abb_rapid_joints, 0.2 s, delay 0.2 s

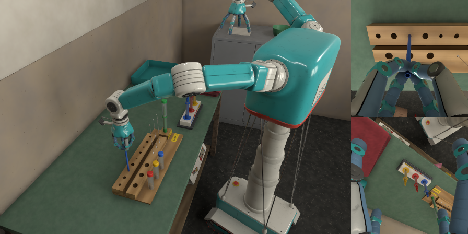R joints 113 51 -67 103 122 -101 -19, 359 -110 477, 0 0 -100, -19 98 0, 126, tips 0 -73 123, 72 0 123, 0 72 123, -72 0 123. L joints 87 90 -121 71 -59 60 -40, 400 652 183, 0 0 -100, 91 -42 0, 2, tips 0 6 122, 8 0 123, 0 -9 123, -7 0 122. Torso joints 506. Base. Camera -255 1131 903, 51 -63 -59, -78 -63 -1
T_ROB_R: MoveAbsJ [112.7,50.7,-67.5,102.9,121.5,-100.8,-19.3], vmax, fine, tool0;
T_ROB_R: g_MoveTo 126.1;
T_ROB_R: Set_thumb [0.0,-72.6,123.2];
T_ROB_R: Set_index [72.4,0.0,123.3];
T_ROB_R: Set_middle [0.0,72.4,123.3];
T_ROB_R: Set_ring [-72.4,0.0,123.3];
T_ROB_L: MoveAbsJ [87.3,90.0,-121.3,71.1,-58.9,60.4,-39.8], vmax, fine, tool0;
T_ROB_L: g_MoveTo 1.6;
T_ROB_L: Set_thumb [0.0,5.8,122.3];
T_ROB_L: Set_index [8.2,0.0,123.0];
T_ROB_L: Set_middle [0.0,-9.2,123.4];
T_ROB_L: Set_ring [-6.6,0.0,122.4];
Set_torso [505.9];
Set_base [0.0,0.0,0.0];

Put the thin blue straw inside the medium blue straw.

T_ROB_R: MoveAbsJ [112.6,50.7,-67.5,103.0,121.5,-100.7,-19.2], vmax, fine, tool0;
T_ROB_L: MoveAbsJ [93.4,93.0,-121.2,73.1,-61.6,66.0,-38.1], vmax, fine, tool0;
T_ROB_L: g_MoveTo 0.0;
T_ROB_L: Set_thumb [0.0,-9.0,112.2];
T_ROB_L: Set_index [-16.4,0.0,104.6];
T_ROB_L: Set_middle [0.0,16.8,104.5];
T_ROB_L: Set_ring [14.5,0.0,106.5];
Set_base [0.1,0.0,0.0];
